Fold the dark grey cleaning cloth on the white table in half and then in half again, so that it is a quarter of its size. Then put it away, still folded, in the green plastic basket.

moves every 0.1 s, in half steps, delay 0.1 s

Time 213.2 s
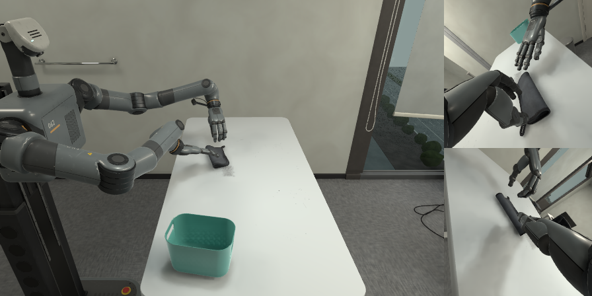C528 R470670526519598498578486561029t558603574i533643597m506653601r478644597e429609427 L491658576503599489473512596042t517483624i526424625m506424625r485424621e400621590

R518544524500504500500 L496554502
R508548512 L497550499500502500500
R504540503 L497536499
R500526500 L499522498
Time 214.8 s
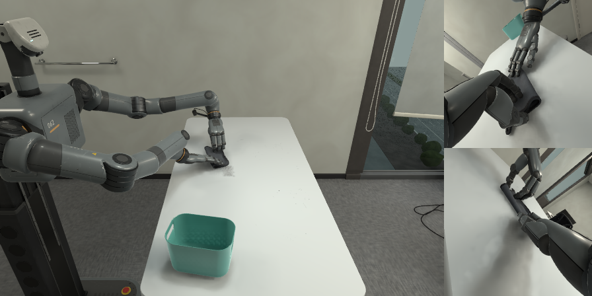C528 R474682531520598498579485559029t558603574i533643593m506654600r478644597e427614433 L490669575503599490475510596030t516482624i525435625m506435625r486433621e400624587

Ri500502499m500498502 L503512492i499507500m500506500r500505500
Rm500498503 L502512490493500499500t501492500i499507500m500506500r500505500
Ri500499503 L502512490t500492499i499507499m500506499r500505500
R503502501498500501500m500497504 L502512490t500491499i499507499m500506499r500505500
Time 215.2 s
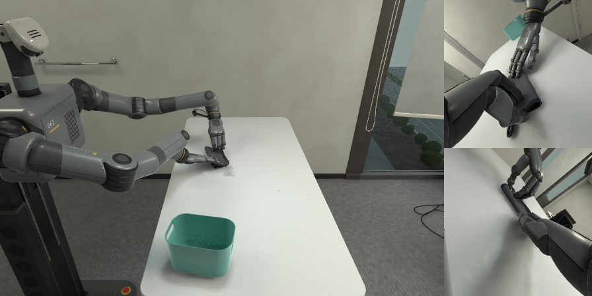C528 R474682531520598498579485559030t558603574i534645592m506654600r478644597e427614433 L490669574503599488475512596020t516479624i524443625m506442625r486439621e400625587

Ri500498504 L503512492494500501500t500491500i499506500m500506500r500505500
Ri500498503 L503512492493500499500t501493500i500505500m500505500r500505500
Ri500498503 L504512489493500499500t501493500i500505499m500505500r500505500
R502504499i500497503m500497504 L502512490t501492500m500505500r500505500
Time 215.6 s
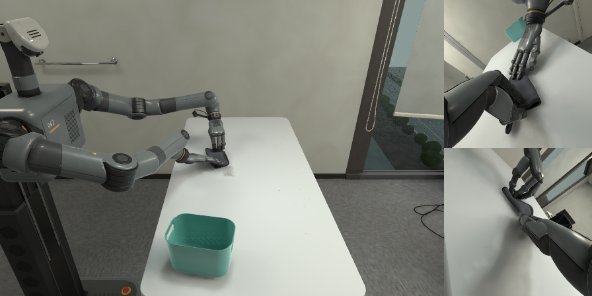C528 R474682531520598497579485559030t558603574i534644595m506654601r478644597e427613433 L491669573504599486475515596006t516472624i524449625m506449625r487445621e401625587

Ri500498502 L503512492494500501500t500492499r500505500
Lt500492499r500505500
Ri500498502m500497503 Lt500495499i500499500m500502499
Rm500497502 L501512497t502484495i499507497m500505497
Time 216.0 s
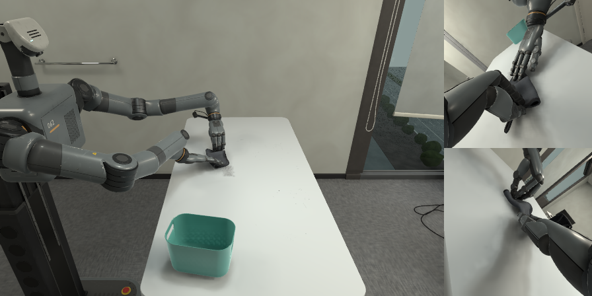C528 R474681531520598498579485559029t558603574i533643596m506653602r478644597e427613433 L491669571504598483475518595000t516468624i524451624m506452625r487451621e401625586

Ri500497502 L501508497501500502500t503472489i499514494m500508495
L502492495512500503500t505464484i498519491m500511494
Rm500498502 L503470492528500507500
Ri500498503 L506452484536500510500
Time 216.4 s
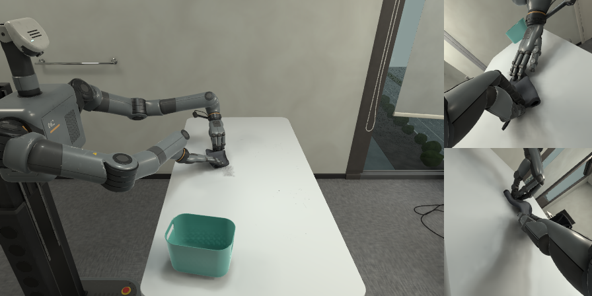C528 R474682531520598498579485559028t558603574i533643595m506653601r478644597e427613433 L491668571503599490475511596000t516464623i524452624m506452625r487452621e401624587

Ri500497504 L509446472541500511500t505466484i499518491
L512448452545502512500
Ri500498503 L517454434545502512500
L521466423540500510500i499518491
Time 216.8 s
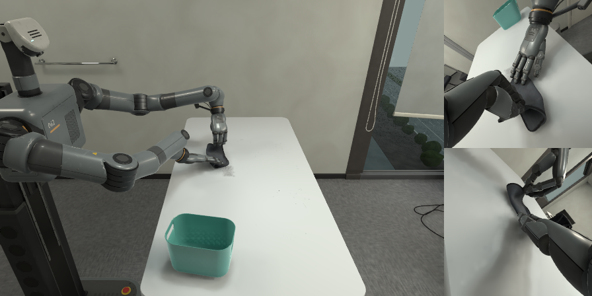C528 R474682531520598498579485559028t558603574i533643596m506652601r478644597e427613433 L493657564494597522476478594000t516463624i523453624m506452625r487452621e408618584

L522482421536500510500
L520500426533500509500
L515514435532500507500
L513526449530502508500
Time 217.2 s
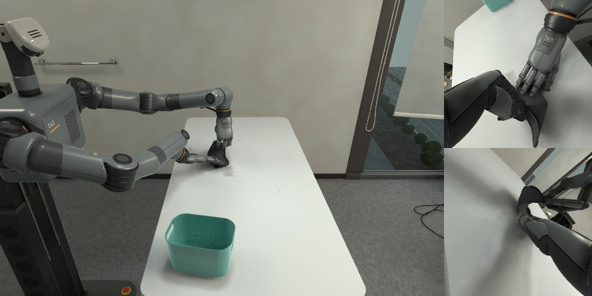C528 R474682531520598498579485559029t558603574i533643596m506653601r478644597e427613433 L497654549487587547478451585000t515463623i523454623m506452625r487452621e419614572

Ri500497503m500499502 L511532462526502508500
R499494498 L508530474518500505500
R495484498 L504522485512500501500
R480478496e502496486 L501514493
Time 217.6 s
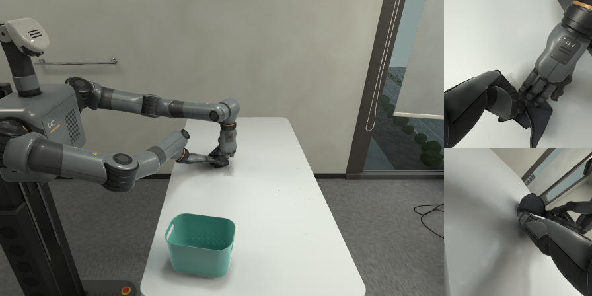C528 R474681531520598497579485559028t558603574i533641598m506652602r478644597e427613432 L499659542483577561481437575000t515462623i523456623m506452625r487452621e424614562

R463478491i500501500m500501499 L499508498
R442480486i500502498 L497508499
R424480481 L499512498
R412480478i500502497 L499516498
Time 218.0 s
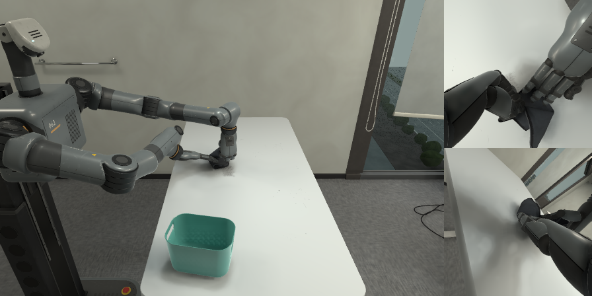C528 R464676528520598497579486559028t558603574i533642598m506653602r478644597e428612426 L499662541484577562481436574000t515462623i523456623m506452625r487452621e423615562

R416480478i500502497e499502474 L500518500
R447488486
hold
R498500501 L500500500
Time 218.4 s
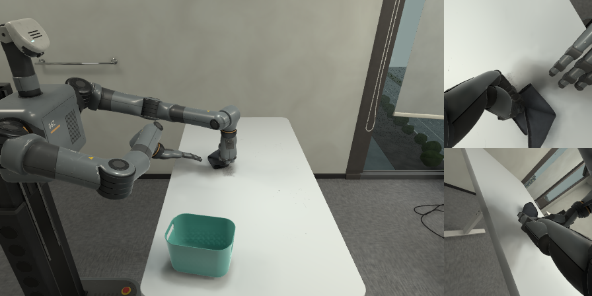C528 R450673524520598497579486559027t558603574i533640600m506653602r478644597e428612423 L499664541484577562481436574000t515462623i523456623m506452625r487452621e423616562

hold
hold
hold
L500484500
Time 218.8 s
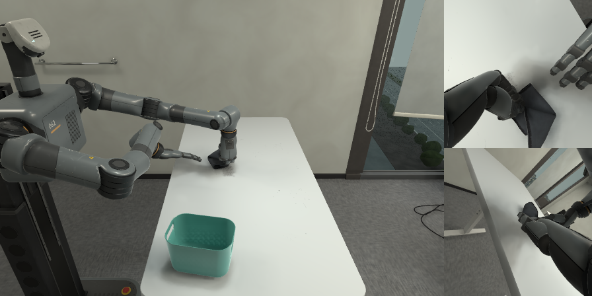C528 R450673525519598497579486559027t558603574i533640600m506653602r478644597e428612423 L499665541484577562481436574000t515462623i523456623m506452625r487452621e423616562

L499468503
L498468505497500499500
L496474511493500499500e495486522
L495476522483500497500e487490537
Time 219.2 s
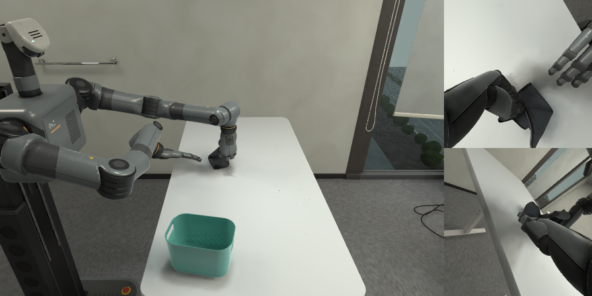C528 R450673525519598497579486559027t558603574i533640600m506653602r478644597e428612423 L499659542484578561481437575000t515462623i523456623m506452625r487452621e423613565

L492470535475500494500e477500549
L488472550472500493500
L485478561470498492500
L482494569467498491500
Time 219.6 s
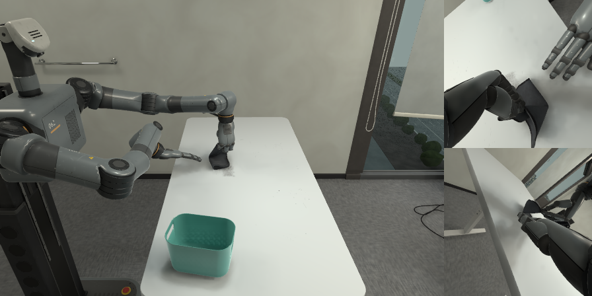C528 R450673525519598497579486559027t558603574i533640600m506653602r478644597e428612423 L497653550488588546478453585000t515462623i523456623m506452625r487452621e416614577

L481512576465500492500
L480530578460500490500
L481542576457500489500
L484548563455500490500
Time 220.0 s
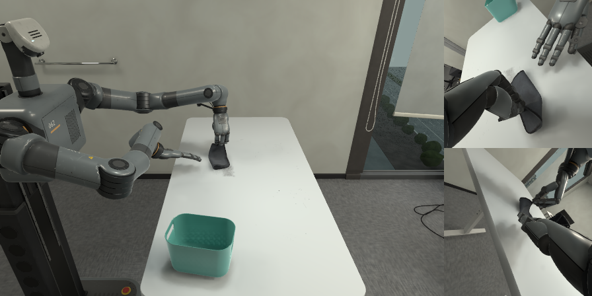C528 R450673525519598497579486559027t558603574i533640600m506653602r478644597e428612423 L493658565495598519476481595000t515462623i523456623m506452625r487452621e404619587

L488548548458498491500
L492532524475498494500
L498510505492500497500
hold
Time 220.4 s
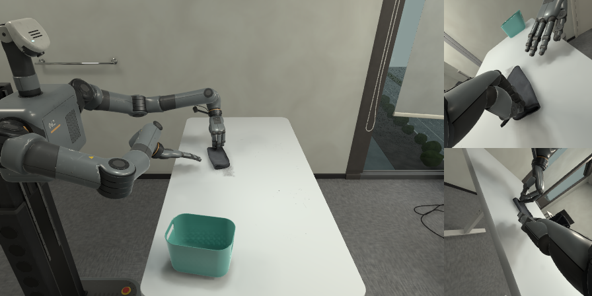C528 R450673525519598497579486559027t558603574i533640600m506653602r478644597e428612423 L491666573501600495475506597000t514462623i523456623m506451625r487452621e400623588

R499500498 L499498498
hold
hold
L499502503
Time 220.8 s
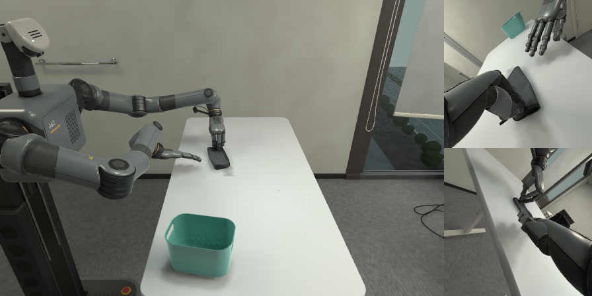C528 R450673524519598497579486559027t558603574i533640600m506653602r478644597e428612423 L491665573501600495475505597000t514462623i523456623m506451625r487452621e401623588

hold
hold
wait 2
Lt506472487i499511495m500508495r500498500
Lt504490495i500495500m500494498r499492500
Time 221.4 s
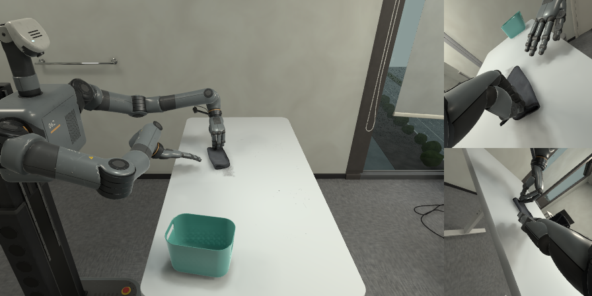C528 R450673525519598497579486559027t558603574i533640600m506653602r478644597e428612423 L491666573501600495475505597000t515462623i523456623m506451625r487452621e400623588

Lt502513501i502478503m500478500r498473502
Lt502522501i503471501m500478500r498474500
Lt501525501i502474500m500483499r498480499
Lt500514500i501485499m500489499r499493498
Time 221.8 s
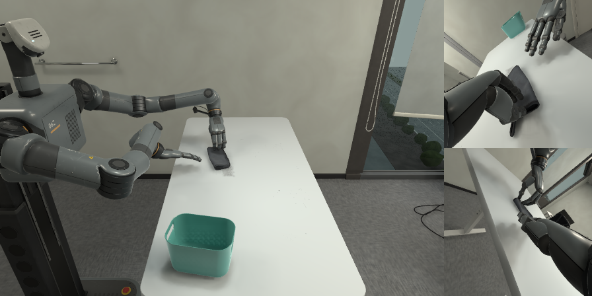C528 R450673525519598497579486559027t558603574i533640600m506653602r478644597e428612423 L491666573501600495475505597033t517479624i526429625m506429625r485426621e400623588

Lt500505500i500495500m500494500
hold
Lt500499500
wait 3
L498492505
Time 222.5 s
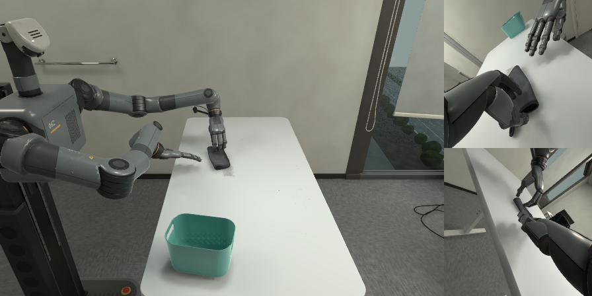C528 R450673525519598497579486559027t558603574i533641600m506653602r478644597e428612423 L491666573501600495475505597043t517483623i526424625m506423625r485424621e400623588

L496482515
L496466515
L499450507
L498452501
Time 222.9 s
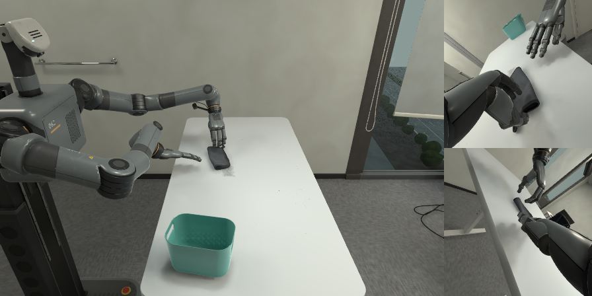C528 R450673525519598497579486559027t558603574i533641599m506653602r478644597e428612423 L490659576501600495475505597043t517483623i526424625m506423625r485424621e400620590

L499476498
hold
hold
hold
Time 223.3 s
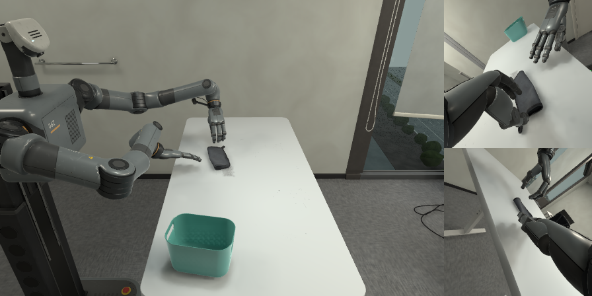C528 R450673525519598497579486559027t558603574i533641599m506653602r478644597e428612423 L490656575501600495475505597043t517483623i526424625m506423625r485424621e400619590

hold
L500498500
L501498497
hold
hold
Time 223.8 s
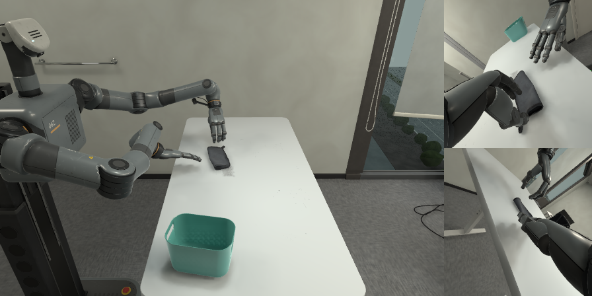C528 R450673525519598497579486559027t558603574i533641599m506653602r478644597e428612423 L490655575501600495475505597043t517483623i526424625m506423625r485424621e401619590

hold
R518492496500502500500 L504496498
R537484493 L507492497497500499500
R556478491 L512490497495502498500
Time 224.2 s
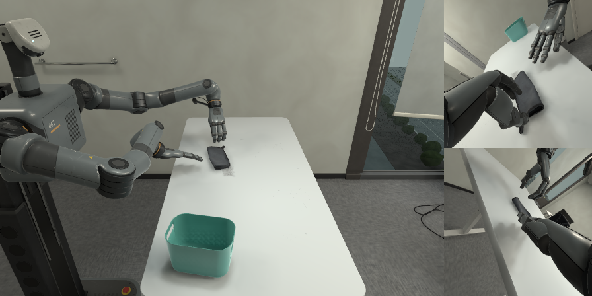C528 R454671524519598496580487559028t558603574i533641599m506653602r478644597e428610422 L491655575501600494475506597043t517483623i526424625m506423625r485424621e401619590

R565476491502502499500 L513490496492502497500
R558478492 L514490498
R543484493 L509492500496500500500
R522490496 L504494498
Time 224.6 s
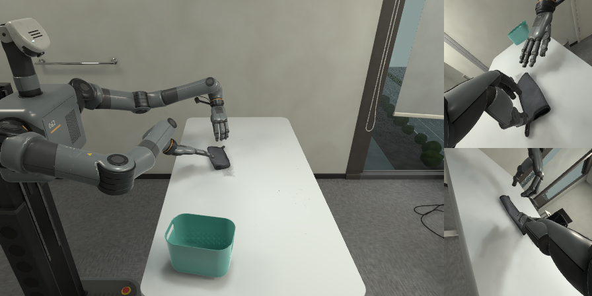C528 R466667522519598497580486558028t558603574i533641599m506653602r478644597e429607421 L494653574502599489476511597043t517483623i526424625m506423625r485424621e404618588

hold
hold
hold
R511512510500502500500 L498518496502502499500t500503500i500498500m500498500r500497500
R523524520 L494536492
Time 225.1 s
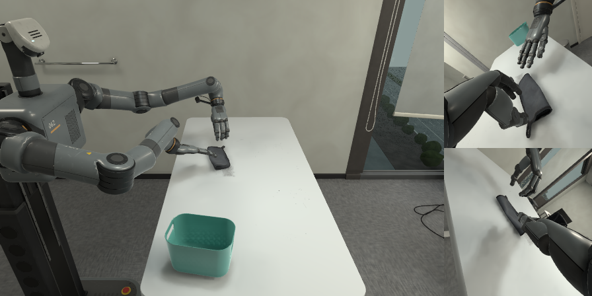C528 R467667522520598497581486558028t558603574i533641599m506653602r478644597e429607422 L494653574502599489476511597043t517483623i526424625m506423625r485424621e404618588

R529532524500502500500e496522533 L493548490502502499500i500498500m500498500
R529538524500502500500 L494552492502504499500t500501500
R519546517 L495554494
R509550509 L497550495
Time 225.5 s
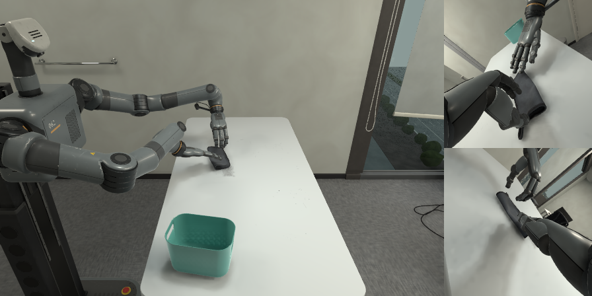C528 R473674528519598496582486556028t558603574i533641599m506653602r478644597e428611429 L493664572503600490479510597047t517485623i526422625m506421625r485421621e403622586

R504540503 L498538496
R500524500 L499522498
Ri500502497 L498512501
R500506500i500502497 L500512500
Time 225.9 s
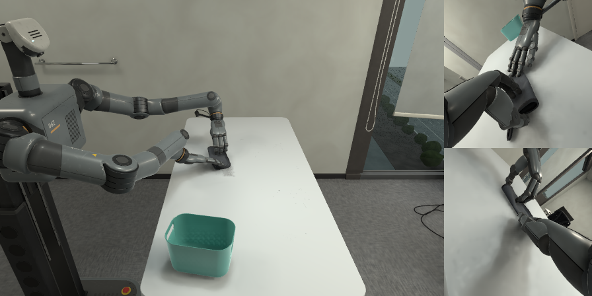C528 R474681528520598497581485556029t558603574i533642597m506653601r478644597e427614431 L492669572503600491479509597048t516486623i526422625m506421625r485421621e403624585

Ri500502497
hold
Ri500502496
Ri500502496 L500512500498500501500t500497501i500503500m500503500r500502500
Ri500502496 L501512497t500495501i500505500m500505500r500505500
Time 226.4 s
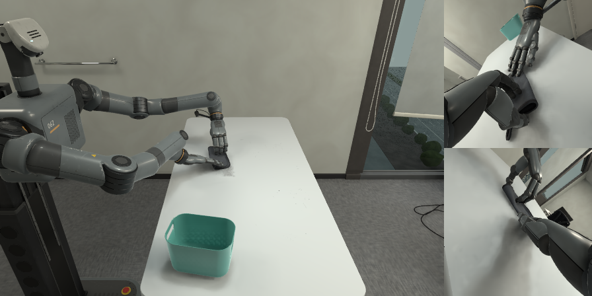C528 R474681528520598497581485556029t558603574i533643596m506653601r478644597e427614431 L492669572503600492479509597047t517485623i526422625m506422625r485421621e403624585

Ri500502495m500499500 L502512495498500501500t500495500m500505500
Ri500503494 L501512493t500495500i500505500m500505500r500505500
Ri501504492 L502514490i500505500m500505500r500504500
Ri501504492 L502512490t500495500i500505500m500505500r500504500
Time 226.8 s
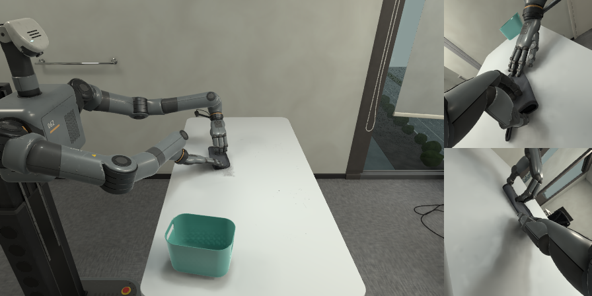C528 R474682528520598497581485556030t558603574i534645594m506653600r478644597e427614431 L493669571503600492478508597040t516485624i526428625m506428625r485427621e403624585

Ri501504492 L502512490t500494500i500505500m500505500r500504500
Ri500500499m500499502 L502512490t501493500i500505500m500505500r500504500
Ri500498502 L502512490i500505500m500505500r500504500
L502514490496500500500t501492500i499505500m500506500r500504500
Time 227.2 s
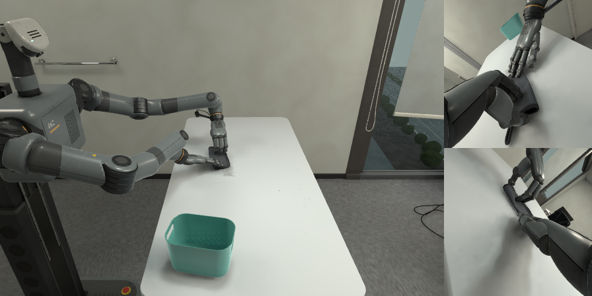C528 R474682528520598497581485556030t558603574i534644595m506653601r478644597e427614431 L493669570503600492479508597033t516484624i525434625m506434625r486432621e403624585

L502514490494500501500i499505500m500506500r500504500
L500514491494500501500t501491500i499506500m500506500r500504500
Rm500499501 L502514490493500499500t501490499i499506500m500506500r500504500
L502514490491500500500t501489499i499506500m500506500r500504500
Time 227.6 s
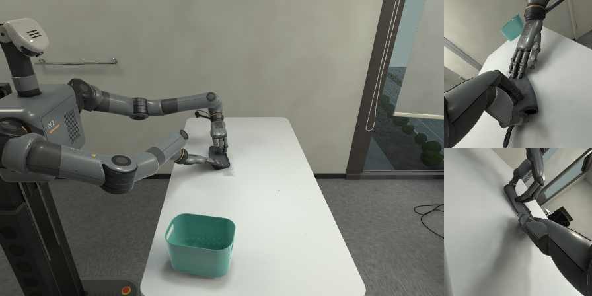C528 R474681528520598497581485556029t558603574i533643596m506653601r478644597e427614431 L493669568503599490478510597024t516481624i525441625m506441625r486437621e403625585

Ri500501497 L502514490491500500500t501489499i499506499m500506499r500504500
Ri500501497 L503514492488500499500i499506499m500506499r500504500
Ri500501496 L501514493488500499500t501492500i499506500m500506500r500504500
L499514494488500499500t500493500m500505500r500504500
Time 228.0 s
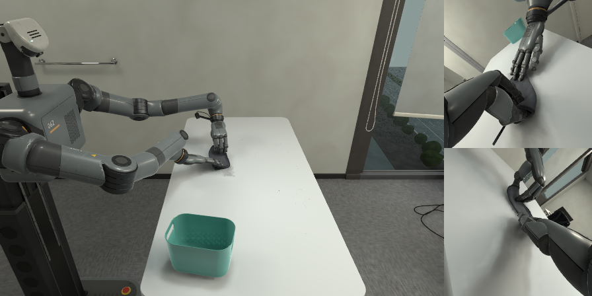C528 R474681528520598497581485556029t558603574i533644595m506653601r478644597e427614431 L493669567504599485479516596009t516473624i524447625m506448625r486442621e403625584

Ri500501495 L500514496491502500500t500493500i500505499m500505500r500504500
Ri500499501 L500516496494502501500t501492499r500504500
Ri500498504 L502516495t501495499m500502499r501506500
Lt502482495i499509497m500506497r501507500
